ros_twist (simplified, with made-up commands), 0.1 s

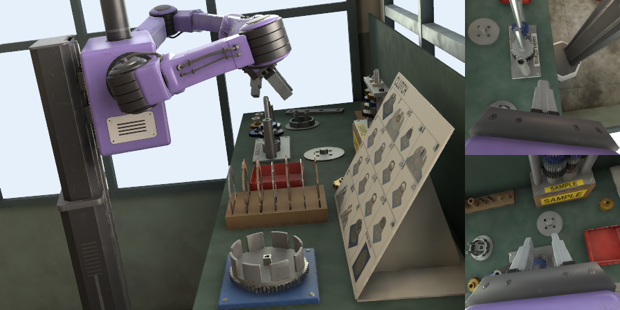R 455 -3 998, 52 -15 -84, -27 -96 0, 38. L 415 218 960, -26 -46 -85, -87 50 0, 0. Base. Camera 84 -1526 1341, 13 94 -30, 98 -17 -13

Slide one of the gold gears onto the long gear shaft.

right_twist: {linear: {x: 0.015, y: -0.087, z: 0.059}, angular: {x: 0.00, y: 0.01, z: -0.09}}
right_gripper: {position: 0.038}
left_twist: {linear: {x: -0.009, y: 0.038, z: -0.128}, angular: {x: 0.00, y: 0.00, z: 0.00}}
left_gripper: {position: 0.038}
cmd_vel: {linear: {x: 0.000, y: 0.000}, angular: {z: 0.00}}
